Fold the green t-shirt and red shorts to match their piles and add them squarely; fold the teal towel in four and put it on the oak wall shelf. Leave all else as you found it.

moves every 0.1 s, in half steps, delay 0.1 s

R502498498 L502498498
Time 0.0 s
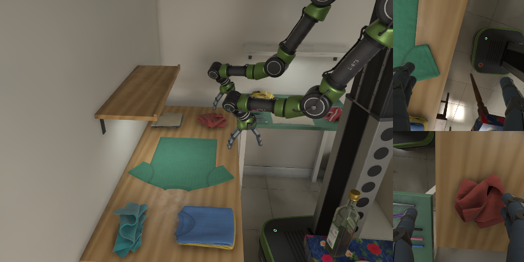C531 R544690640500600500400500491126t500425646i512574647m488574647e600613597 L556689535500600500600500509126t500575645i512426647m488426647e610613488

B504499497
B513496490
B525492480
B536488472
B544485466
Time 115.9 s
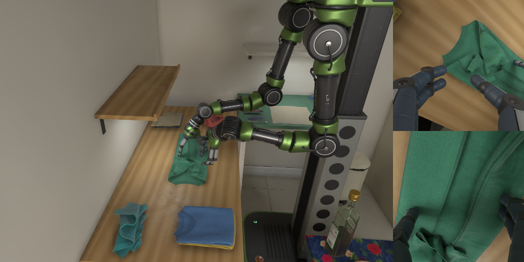C531 R493720567500600500591500541125t500428645i512571646m488570647e593648588 L508692511466594504461482591037t500527646i512474647m488474646e618648477

R502502500
hold
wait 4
R500502500
hold
hold
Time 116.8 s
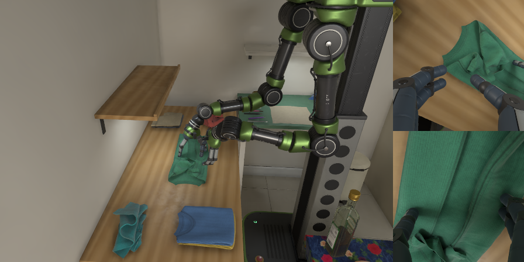C531 R493720566500600500591500541126t500428645i512571646m488571646e593648588 L508692511466594504461482591037t500527646i512474647m488474646e618648477

R500500498500496500500
R500500498500492500500i500499501
R498500496500486500500t500501501
R496500494500484500500i500498501
R497500492500480502500m500499501
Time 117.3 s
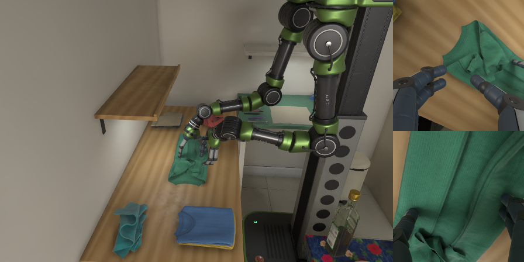C531 R492720566500600500589500547126t500428646i512572647m488571646e592647588 L508692511466594504461482591037t500527646i512474647m488474646e618648477

R497502492500480500500
R497502492500478500500
R495502492500478500500i500498501
R495500492500478500500
R497500492500478500500t500504501i500496501m500497501
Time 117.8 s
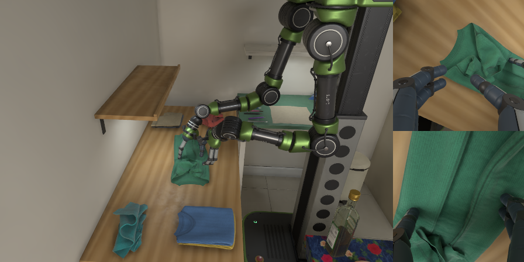C531 R491720564500600500581500559125t500429646i512571647m488571647e589647587 L508692511466594504461482591037t500527646i512474647m488474646e618648477

R497502492500480500500t500507502i500493502m500494502
R497502492498480500500t500509502i500492502m500492502
R497502492498478500500
R497502492498478500500t500503501i500496501m500496501
R497502492500478500500t500500499i500498500m500499500
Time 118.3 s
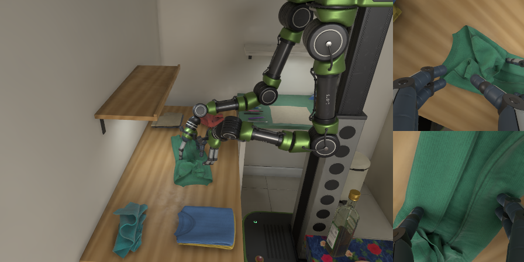C531 R490720563500600500572500570112t500436648i512566648m488566648e586646587 L508692511466594504461482591037t500527646i512474647m488474646e618648477

R497502492500480500500t500498499i500499500m500500499
R496502494500482500500t500497499i500500499m500501499
R498500496500486500500t500497499
hold
R502500498t500498499
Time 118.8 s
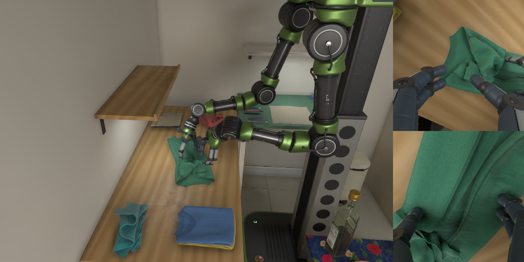C531 R489720561500600500564500577116t500433646i512567647m488566647e584645587 L508692511466594504461482591037t500527646i512474647m488474646e618648477

hold
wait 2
L500502500498508498500t500497500i500503500m500502500
L498506500496516498500t500489500i500511500m500510500
L494512500492524495500t500488500i500512500m500512500
L494516500490530493500t500497499i500502499m500502500
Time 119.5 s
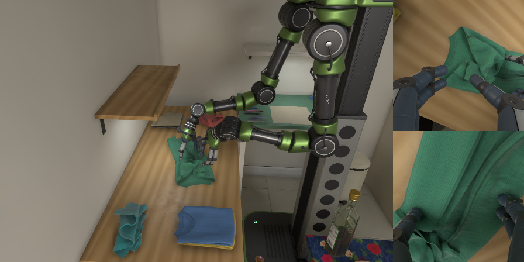C531 R489720561500600500563500578117t500432646i512567647m488567647e584645587 L507692511467594504466484593026t500521646i512479647m488478647e616648478

L492516499488534493500t500490496i500508497m500508498
L492518499489536491500t500498500i500502500m500501500
L490518499489536491500t500489497i500509498m500509498
Ri500501500m500501500 L490520499491536491500t500485494i500513496m500513496
L490518501491536491500t500502501i500500501m500501501
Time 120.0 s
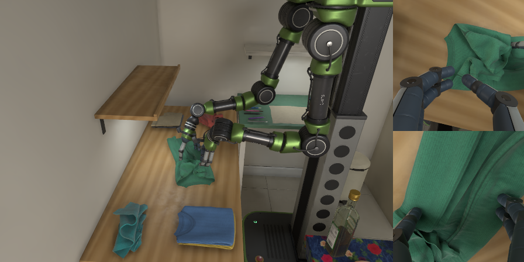C531 R489720561500600500563500578117t500432646i512567647m488567647e584645587 L505696511473596504489493599006t500511643i512488645m488487645e607649480

L490520501491536491500
Ri500499500 L490520501489536491500i500493503
Ri500499500 L490520499488536493500
L490520501488536493500t500502501
L490520501491536491500
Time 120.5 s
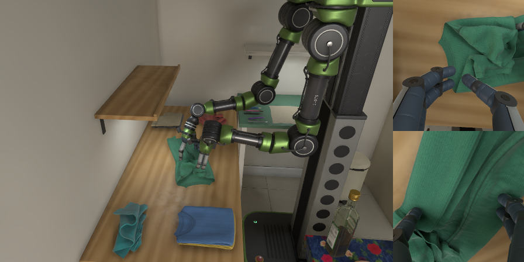C531 R489720561500600500563500578118t500432646i512567647m488567647e584645587 L503701511479598503514500599011t500514645i512487646m488487647e597649481

L490520501493538491500
L488520501495538490500
L486520499495538490500
L484520501495536490500
L484522501495536490500
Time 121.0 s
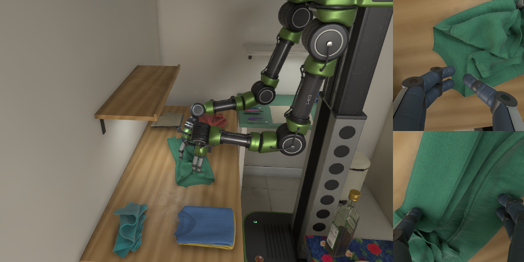C531 R489720561500600500563500578118t500432646i512567647m488567647e584645587 L500706511487599502543503590012t500515646i512486646m488487647e586648483

L486522501495536490500
L488526501495536490500
L492530501495536490500
L496538500495530490500
L498546500497522490500
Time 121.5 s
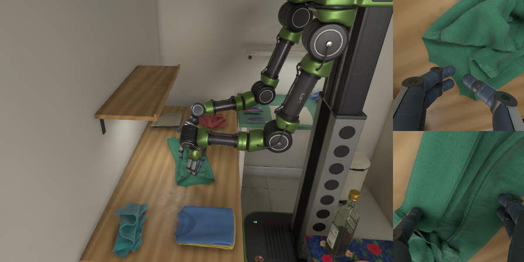C531 R489720561500600500563500578118t500432646i512567647m488567647e584645587 L498711511494600501562503578012t500515646i512486647m488487647e574645485

L500544500499514492500
L500538500500508494500
L502524500500504496500
L502512500
hold
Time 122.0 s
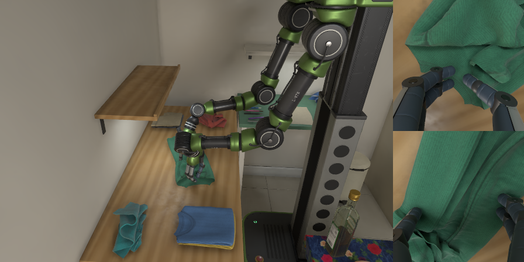C531 R489720561500600500563500578118t500432646i512567647m488567647e584645587 L498719511500600500569500572012t500515646i512486647m488487647e569644486

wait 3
R502502500 L502500500
L502502500
hold
L502504500
hold
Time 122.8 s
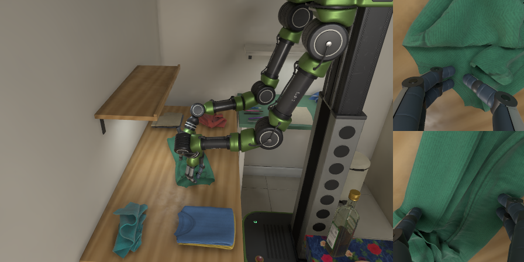C531 R489720561500600500563500578118t500432646i512567647m488567647e584645587 L498720511500600500569500572012t500515646i512486647m488487647e569644486

L502504500
R502502500
L502502500
L502502500
hold
L502502500i500499500
Lm500499500
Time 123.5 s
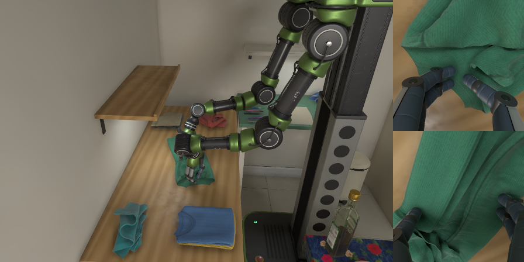C531 R489720561500600500563500578118t500432646i512568647m488567647e584645587 L498720511500600500569500572012t500515645i512486646m488486646e568644486

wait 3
Lm500499500
R500502500500496500500t500498500i500501501m500502500 L508502499500496500500i500499501
Rt500495500i500504501m500504500 L516502499500492500500
R500502498500492500500t500494500i500505500m500505500 L524502500498486500500
R500502496500492502500m500504499 L532502500498482500500
R498502496498490502500t500497499i500502499m500503499 L536502501498480500500
R498500496498490502500 L538502501500478500500
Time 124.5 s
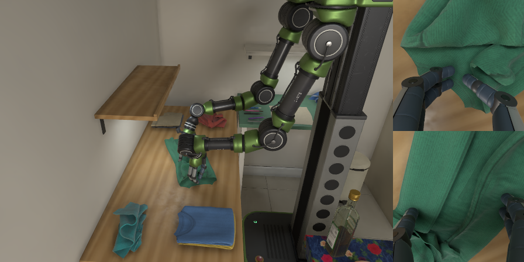C531 R489720561500600500560500580126t500426646i512573646m488573647e583645587 L502720511500600500562501578012t500515645i512486647m488486646e574646485

R496500496498490500500i500501500m500502500 L538502503500478500500
R496500496500490500500t500499500m500501500 L538502503500478500500
R494500494500488500500i500499501 L538502503500478500500
R496500494500486500500 L538502505500478500500
R496500494500486500500i500497501m500499500 L538502505500478498500
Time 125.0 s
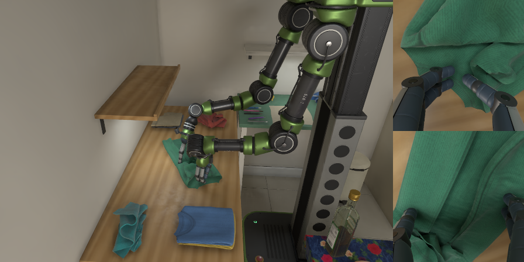C531 R488720560500600500552500585126t500425645i512575646m488575646e581644586 L509720512499600499548501588012t500515645i512486647m488486646e584648483

R496500494500486500500 L538502507500478498500
R494500494500486500500t500501500i500497501m500498500 L537502509500478498500
R494500494498484500500 L537502511500478500500
R495500492498484502500m500499501 L537502513500478500500t500501500
R495500492498484502500i500498501 L535502515500478500500
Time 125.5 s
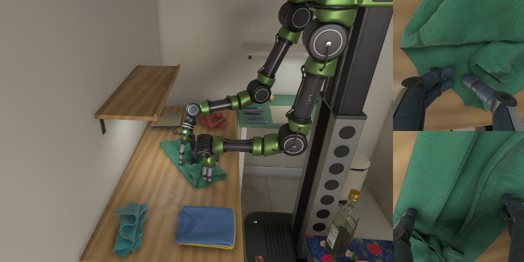C531 R487720559500600500544500590126t500426645i512574646m488573646e577643586 L516720514500600499535501594012t500515645i512486647m488486646e593649482

R495500492500482500500m500499501 L533502516500476500500
R494500494500482500500i500497501 L533502518500476500500
R494502494500482500500 L531502520502476500500
R495500492498482500500m500498501 L528502522502478500500t500501501
R494500494498484500500 L525502520502480500500
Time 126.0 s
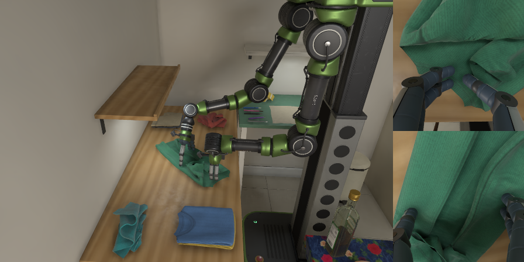C531 R485720557500600500532500595126t500426645i512573647m488573647e574642585 L522720518500600500518500598013t500515645i512486647m488486646e601649481

R496500494500486500500 L519502515500486500500
L513502509500490500500
Rt500500501m500498500 L508502505
hold
R500500500498500502500
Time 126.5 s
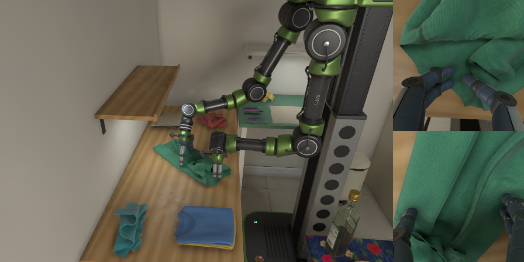C531 R485720556500600500528500596126t500425646i512573647m488572647e572641585 L524720519500600499513501599012t500515646i512486647m488486646e604649480

Rt500501500m500499500 Li500500499
hold
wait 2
Rm500500501 Lt500502500
R500500498500496500500 L506502504500498498500i500500501
R498500498500492500500 L509502509500494498500
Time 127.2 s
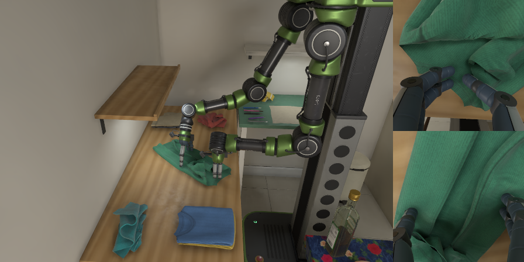C531 R485720556500600500527500596126t500426646i512573647m488573647e572641585 L524721519500600500512500599012t500515645i512486646m488486646e604649480

R496500496500488500500m500499500 L513502515500488498500
R496500494498484500500 L517502517500484500500m500501500
R495500492498480500500 L519502521500480500500
R495500492500478500500 L520502524502478500500
R495500492500478500500 L520500526502478500500t500501501
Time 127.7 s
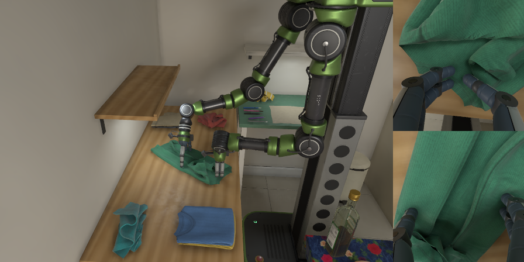C531 R483720555500600500516500599126t500426646i512573647m488573647e568639584 L527720523500600500501500600012t500515645i512486646m488486646e607649479

R495500492500478500500 L518502525502480500500
R495500492500478500500t500500499 L516502525500480500500
R495500492500478502500 L516502525500480500500
R495502492500478500500i500499500 L516502527500478500500
R495500492498478500500 L514502527500478500500
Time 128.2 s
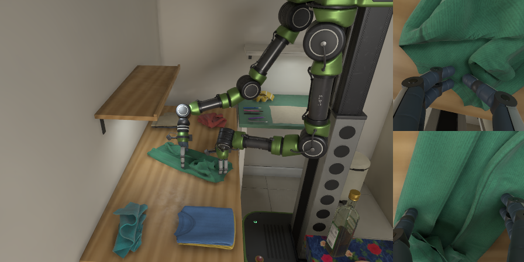C531 R482720553500600500500500600126t500426645i512573647m488573647e563636583 L530720528500600500485500599012t500515646i512486647m488486646e610649477

R495500492498478500500 L514502529500480500500
R497500492498480500500t500500501 L514500529500480498500
R497500492500480500500i500499501m500501500 L514502529500480498500
R499500492500478500500m500500501 L514502529502478500500
R499500492500478500500m500499500 L512502529502478500500
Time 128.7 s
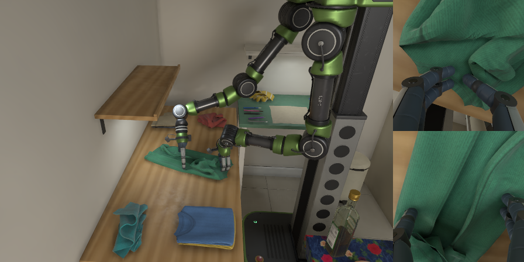C531 R481720552500600500485500599126t500426646i512573647m488574647e558633582 L532720534500600500471500596012t500515646i512486647m488486646e611649475

R501500492498478500500m500499500 L512502529500480500500
R501500492498478500500 L510502531500480500500
R501500492500478500500 L510502531500480500500
R501500492500478500500 L508502533500478500500
R501500492500480500500 L508502531500480500500
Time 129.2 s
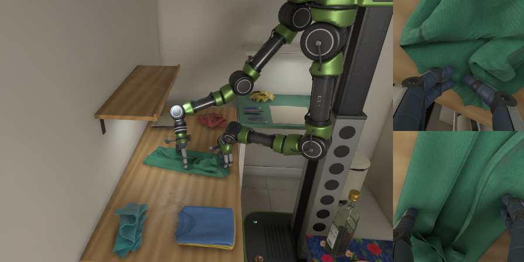C531 R481720550500600500471500596126t500426646i512573647m488573646e553629581 L533720539500600500458500591012t500515646i512486647m488486646e610649474

R501500492500482500500 L508502529500482500500
R500500494500486500500 L506502523500486500500
Rm500499501
hold
Ri500498501 Lt500502500
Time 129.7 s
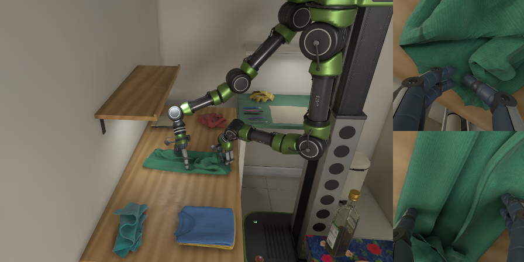C531 R480720549500600500463500593126t500426646i512573647m488573647e550626579 L534720544500600500450500587012t500516645i512486647m488486646e609649474

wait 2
Li500499500
R502494500500500502500m500499500 L502494500t500502500i500498500m500499500
R504476498499500508500i500498500 L502476500500498500500
R508458499499504512500i500498500 L502458500
R512446501499510516500 L502446500t500499500m500499500
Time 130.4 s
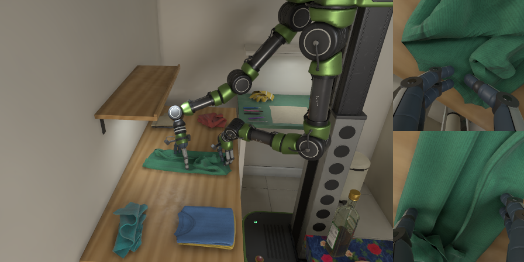C531 R480717549497600500463499593126t500426646i512571647m488572647e555630580 L534718544500600500450500586015t500518645i512485647m488486646e609649474

R516444503499516516500i500502500m500501500 L502444500500496502500
R520450505499524512500 L502452498i500501500
R522460508498532506500i500501500 L500460496500494500500
R523468512498536502500 L501468492500494500500
R527472516496538500500 L501472490500492500500
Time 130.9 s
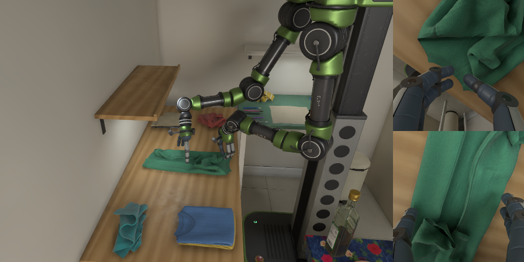C531 R484708550490599500480497598126t500426646i512573647m488573647e570640583 L534708543500600500447500585014t500516645i512485647m488485646e610649473

R533474520496538500500 L501472488500492500500
R538474527496538500500 L503474488500492500500
R544476531496538500500 L503476486500494500500
R546478535496538500500 L503478484500494500500
R549482540496538500500 L503480480500494500500
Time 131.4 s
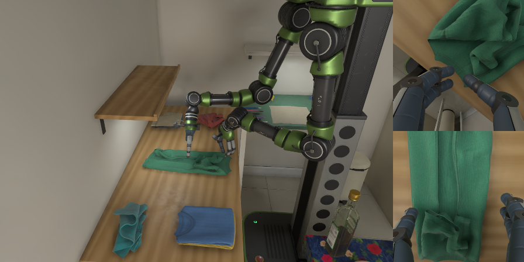C531 R491703555490600500507500600126t500426646i512572647m488573647e583645586 L534703540500600501443499582014t500516645i512485647m488485646e612648472

R553484544498538500500 L504482478500494500500
R559484548498538500500 L504484476500492500500
R562486553498538500500 L504486476
R566488557496538500500 L504486474500492500500
R572490559496538500500 L504488472498494500500
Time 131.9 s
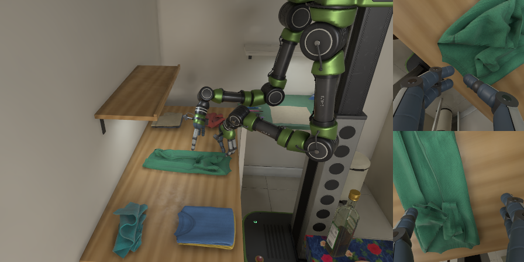C531 R503700565490600501534503594126t500426646i512572647m488573647e600649590 L535700536500600501439499579014t500516645i512485647m488485646e615648470

R576490564496536500500 L504490468498492500500
R579492568498536500500 L504492468
R583494572498536500500 L504494466500494500500
R581496570498536500500 L504496466500494500500
R568498559498530500500 L504496470500494500500
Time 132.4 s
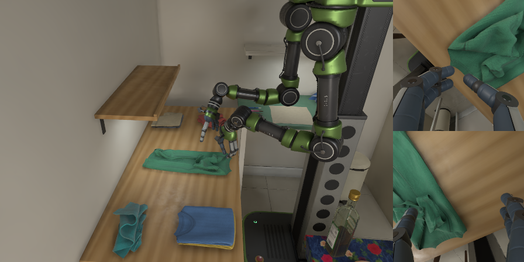C531 R519698579491600500557505582126t500426646i512572647m488573647e620649590 L535698529500600500435500576014t500516645i512485647m488485646e619647469

R551498544498522500500 L504498478
hold
R513500511
R504500502
hold
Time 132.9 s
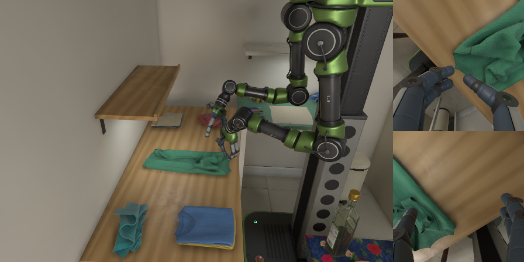C531 R525698585491600500565506576126t500426646i512572647m488573647e627648589 L535698526500600500434500575014t500516645i512485647m488485646e621646469

hold
R504498494t500502500i500499500m500498500 L502500498500498502500t500503500i500497500m500497500
R509498491500502500500t500510500i500490500m500490500 L500500496t500508500i500492500m500492500
R513500485500504498500t500511500i500489500m500489500 L500502494i500492500
R517500481498506498500t500511499i500490499m500490499 L498502494502500502500
R518500479498506498500t500510499i500491499m500490499 L498504494
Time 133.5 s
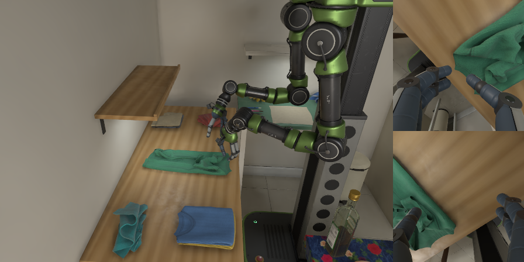C531 R526698583491600500566505575110t500436646i512563648m488563647e629648589 L535698526500600500433500575027t500523645i512479647m488479646e621646469

R518500477498508500500t500511499i500490499m500490499 L496504494
R518500477498506500500t500512500i500489500m500489500 L496504494
R518500477496506498500t500513500i500488500m500488500 L496504494
R516500479496506498500t500513500i500488500m500487500 L498506494502498502500
R516502479496508498500t500512500i500488500m500488500 L498506496
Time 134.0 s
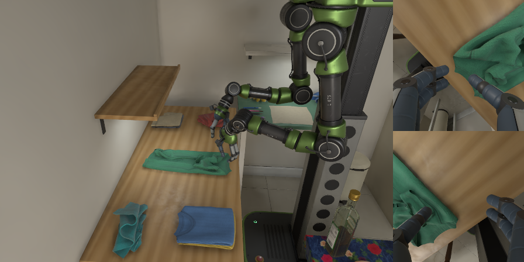C531 R530698579492600499569506572077t500453645i512547647m488547647e633647590 L534699524499600501434499575030t500524645i512477647m488477647e622646469

R516502479t500512500i500488500m500488500 L498508496
R516502479498506498500t500512500i500488500m500488500 L498506496
R515502481498506498500t500512500i500488500m500488500 L498508494
R513502481498508498500t500510500i500488500m500488500 L498508494
R513502481496508500500t500506499i500495499m500496499 L498508496502500502500
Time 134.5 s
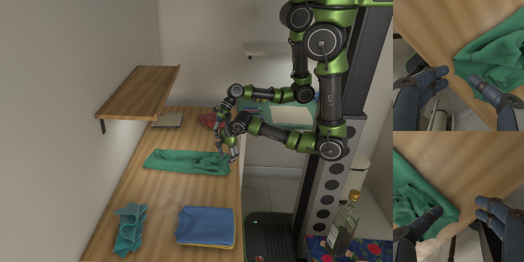C531 R533699574494600498573506569042t500471645i512530647m488530647e635646592 L534701523498600502433498574030t500524645i512477647m488477647e623646469

R513502481496506498500t500502500i500497500m500498500 L500508496
R511504481498506500500t500504499i500497499m500497499 L500508496502498502500
R511504481498506498500t500512497i500490498m500490498 L500508496
R512506479498506500500t500502500i500498500m500499500 L500508498
R512506479498506500500t500508498i500493499m500493499 L500510498502500502500
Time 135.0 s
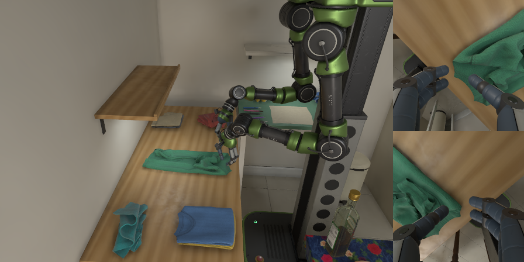C531 R535700570495600496576507564021t500482643i512520645m488521645e637646594 L533703523497600503432496574030t500524645i512477647m488477647e623646469

R512510479500504500500t500494502i500503501m500502501 L500510498
R512510477500504500500m500502501 L500512496502498502500
R512514477500504500500 L500510496
R512516479500504500500 L498512498
R512518479500504500500 L500512498
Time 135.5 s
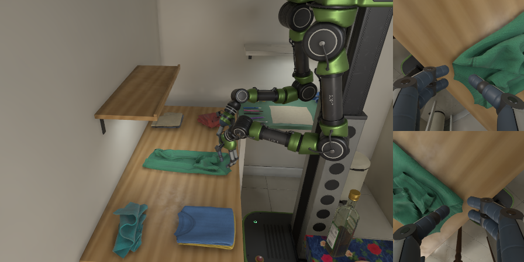C531 R537702565495600496578506562029t500476645i512522646m488523646e638645596 L533705522496600504432495573030t500524645i512477647m488477647e624646469

R509518481500506500500 L500514498502500502500
R509520483 L500514498
R507520484500506500500 L500516498
R507522488 L500514498502498502500
R505520490500504500500 L500516498
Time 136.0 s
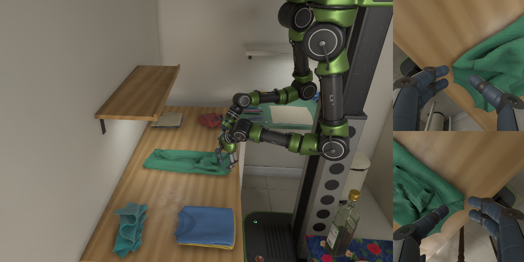C531 R539707562495600497580506559029t500476645i512523646m488523646e638645599 L533708522495600505432494573030t500524645i512477647m488477647e624646469

R504522494 L502516500
R502522496500502500500 L502518500
R502522498 L500518500
R500522498 L500518500
R502522500 L500520500
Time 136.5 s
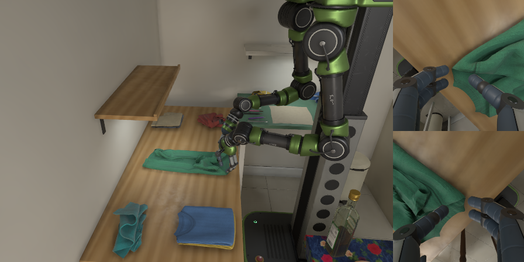C531 R539711561495600497581506558029t500476645i512523646m488523646e638645599 L533712522495600505431493572030t500524645i512477647m488477647e624646469

R502524500 L502520500
R502524500 L502522500
R500526500 L502522500
R500522500 L502518500
R500516500 L502514500
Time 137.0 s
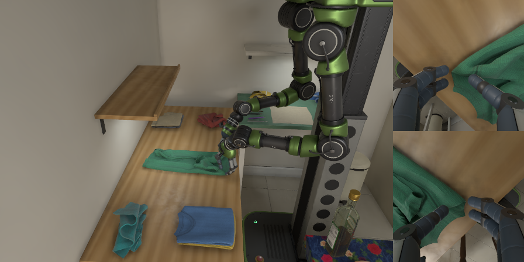C531 R539716561495600497581506558029t500476645i512523646m488523646e637645599 L533716522495600505431493572030t500524645i512477647m488477647e624646470

R500508500 L500508500
hold
hold
R502500500
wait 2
L502500500
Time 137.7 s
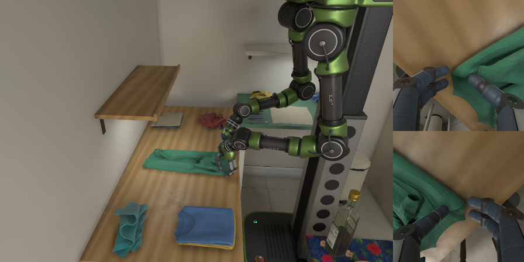C531 R539718561495600497581506558029t500476645i512523646m488523646e637645599 L532718522495600505431493572030t500524645i512477647m488477647e624646470

R500502500 L502502500
R500504500 L502504500
R500506500 L502506498
R502506500 L500506500
R502506500 L500506500
R502506500 L500506500
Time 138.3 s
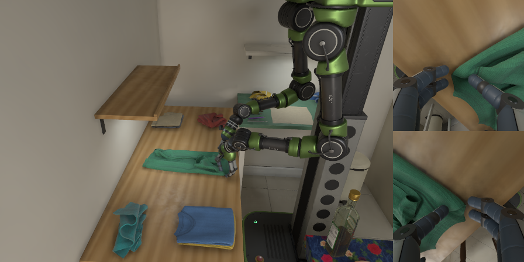C531 R539719561495600497581506558029t500476645i512523646m488523646e636646599 L532719522495600505431493572030t500524645i512477647m488477647e623646470

R500506498 L502506500
R500506498
R500506500 L502504500
R502506500 L500506500
R502506500 L500506500
